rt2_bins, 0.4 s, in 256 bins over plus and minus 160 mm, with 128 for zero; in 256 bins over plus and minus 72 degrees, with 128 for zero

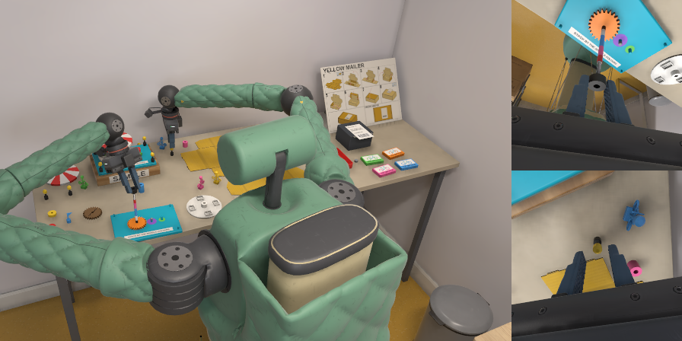R 946 -161 63, 0 0 -100, 96 -29 0, 32. L 609 137 169, -43 -11 -90, 24 -97 0, 23. Camera -625 568 1155, 65 -49 -58, -56 -83 6

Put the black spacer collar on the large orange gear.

0 128 128 128 128 128 128 180 128 128 120 128 128 128 255
